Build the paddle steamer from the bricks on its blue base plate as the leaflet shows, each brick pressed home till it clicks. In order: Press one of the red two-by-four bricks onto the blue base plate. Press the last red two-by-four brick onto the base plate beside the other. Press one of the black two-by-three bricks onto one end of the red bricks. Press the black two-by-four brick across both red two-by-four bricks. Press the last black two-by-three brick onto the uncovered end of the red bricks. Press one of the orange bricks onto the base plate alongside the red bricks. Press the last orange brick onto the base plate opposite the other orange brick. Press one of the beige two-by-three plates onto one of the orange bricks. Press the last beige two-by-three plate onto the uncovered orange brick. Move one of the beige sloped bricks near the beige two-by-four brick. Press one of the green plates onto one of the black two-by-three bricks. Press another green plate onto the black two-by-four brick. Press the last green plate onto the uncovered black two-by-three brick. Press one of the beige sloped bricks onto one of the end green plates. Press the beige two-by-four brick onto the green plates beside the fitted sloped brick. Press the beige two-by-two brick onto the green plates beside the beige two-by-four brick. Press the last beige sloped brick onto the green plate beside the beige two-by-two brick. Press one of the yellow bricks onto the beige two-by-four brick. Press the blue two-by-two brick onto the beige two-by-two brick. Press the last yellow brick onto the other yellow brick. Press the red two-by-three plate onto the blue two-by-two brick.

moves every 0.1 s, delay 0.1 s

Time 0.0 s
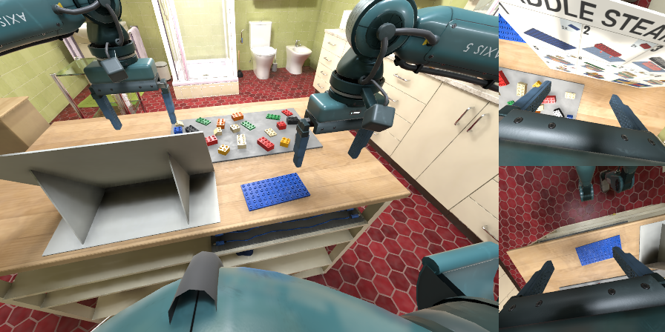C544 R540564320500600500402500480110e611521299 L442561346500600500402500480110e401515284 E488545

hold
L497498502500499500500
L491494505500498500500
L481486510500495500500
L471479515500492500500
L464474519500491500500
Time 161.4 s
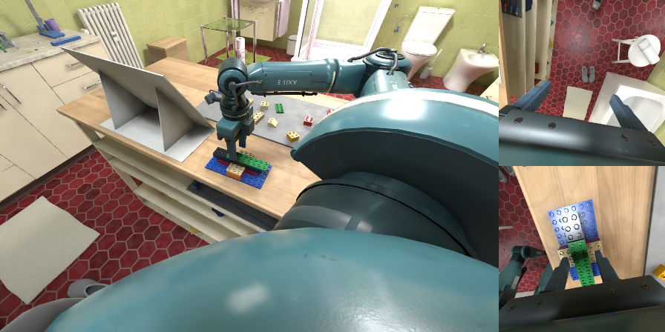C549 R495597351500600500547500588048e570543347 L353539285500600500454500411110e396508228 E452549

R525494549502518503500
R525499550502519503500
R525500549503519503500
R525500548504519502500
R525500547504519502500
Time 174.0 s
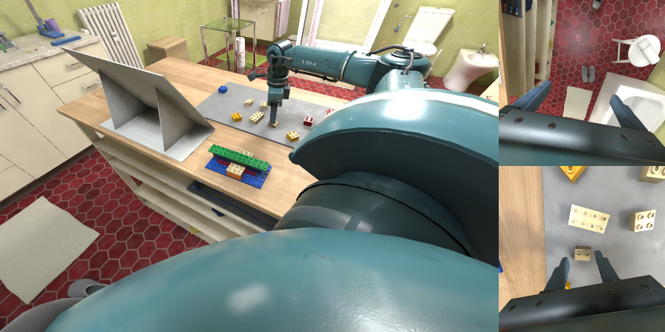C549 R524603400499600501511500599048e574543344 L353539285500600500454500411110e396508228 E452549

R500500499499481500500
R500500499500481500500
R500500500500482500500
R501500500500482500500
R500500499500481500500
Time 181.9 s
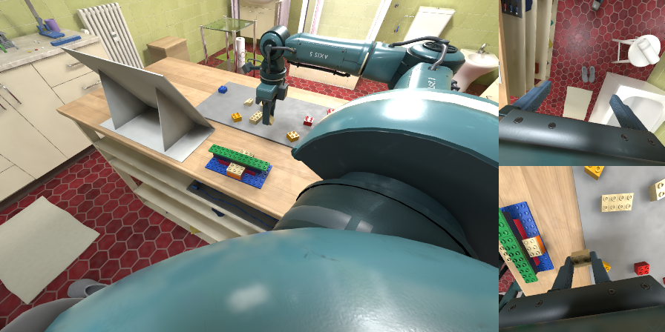C549 R517591376499600501543499590031e582538340 L353539285500600500454500411110e396508228 E452549

R483501445
R483502445
R484505449
R486510455499501500500
R490512469
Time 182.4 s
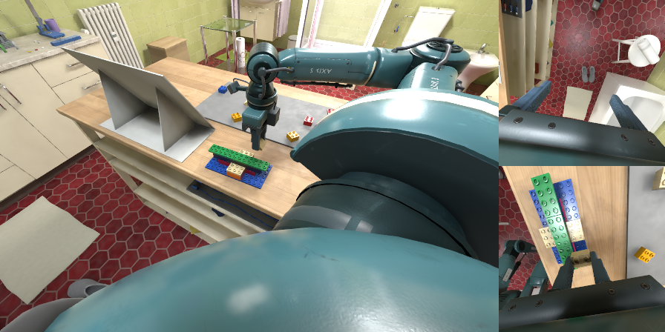C549 R508592349500600501544499590031e583537339 L353539285500600500454500411110e396508228 E452549

R494511482
R498507493
R499503498
hold
hold
hold
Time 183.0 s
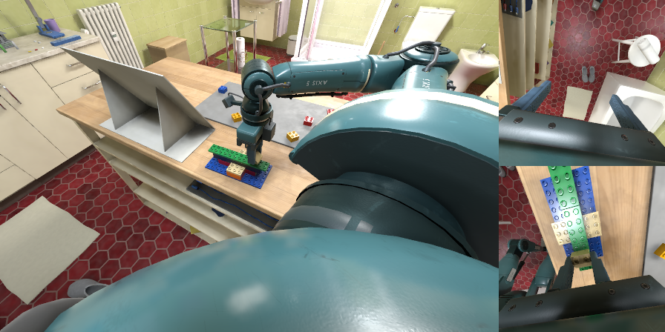C549 R506596342500600501544500590031e581539340 L353539285500600500454500411110e396508228 E452549

R503504500500499500500
R505507500
R505506500
R503504500
hold
R501502499
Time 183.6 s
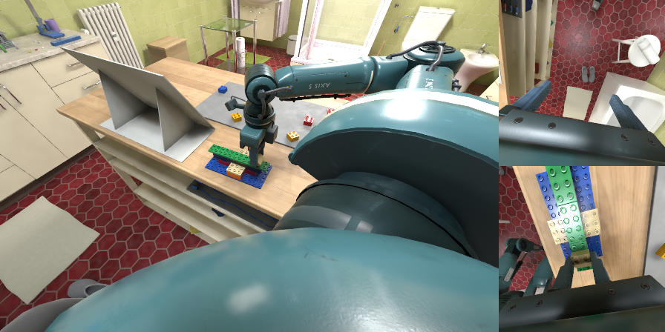C549 R508598342500600501544500590031e582538339 L353539285500600500454500411110e396508228 E452549

hold
R500501499
R500501499
R500502498
hold
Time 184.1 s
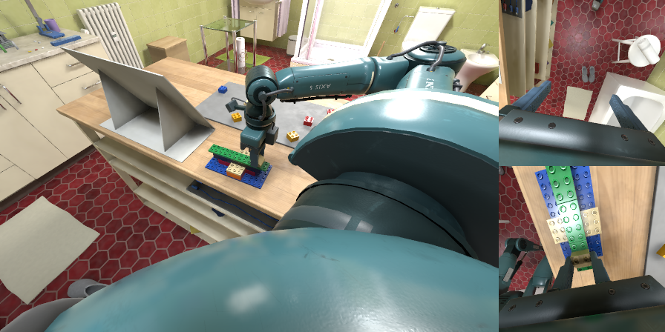C549 R508599342500600501544500590031e583538339 L353539285500600500454500411110e396508228 E452549

R501503500
R501505500
R501507500
R501508500499500499500
R501508500
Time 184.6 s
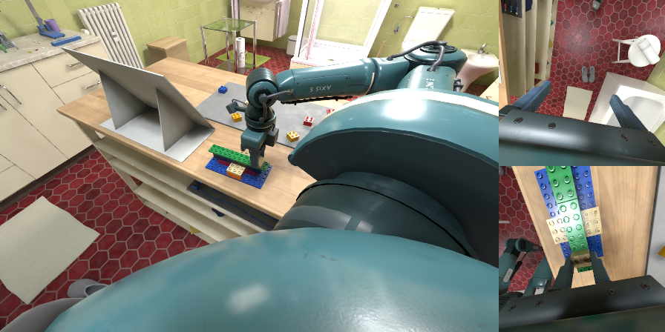C549 R508600342499600501544500590031e583538339 L353539285500600500454500411110e396508228 E452549

R501508500
R502509500
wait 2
R500506500
R499502501
R499501501500500500500
R498501501500500500514
